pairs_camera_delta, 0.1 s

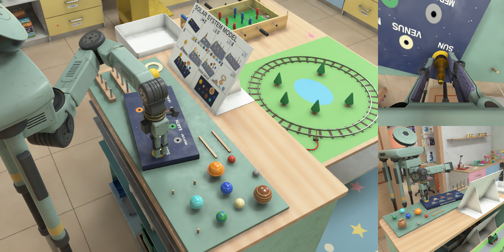R -107 74 1325, 0 72 69, 56 57 -60, 28. Base. Camera 1029, 0 -73 -69

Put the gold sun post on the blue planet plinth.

position x=+0 y=-1 z=+1 rotation rx=+0.1 ry=+21.0 rz=+20.0 grip=-28
